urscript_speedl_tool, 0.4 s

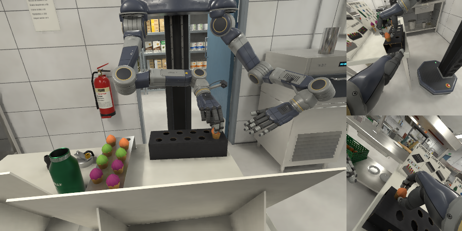R 143 332 618, 8 93 -35, 14 -36 -92, 27, tips 15 26 124, 24 67 126, 6 67 125, -10 42 58, -22 41 52. L 368 378 710, -17 89 43, 95 3 31, 28, tips 55 -104 74, 26 -141 100, 5 -154 102, -17 -145 97, -40 -123 85. Base. Camera 434, -2 40 92, 100 4 0

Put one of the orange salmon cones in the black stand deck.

speedl(in_tool([-0.002, -0.003, 0.006, 0.00, 0.00, 0.00]), a=5) # right
rq_move(166) # right
set_thumb([-0.002, -0.020, 0.003]) # right
set_index([0.002, 0.020, 0.002]) # right
set_middle([0.000, 0.017, 0.003]) # right
set_ring([0.001, -0.003, 0.001]) # right
set_little([0.000, 0.000, 0.000]) # right
speedl(in_tool([0.000, 0.000, 0.000, 0.00, 0.00, 0.00]), a=5) # left
rq_move(180) # left
set_thumb([0.000, 0.000, 0.000]) # left
set_index([0.000, 0.000, 0.000]) # left
set_middle([0.000, 0.000, 0.000]) # left
set_ring([0.000, 0.000, 0.000]) # left
set_little([0.000, 0.000, 0.000]) # left
set_base([0.000, 0.000, 0.000])
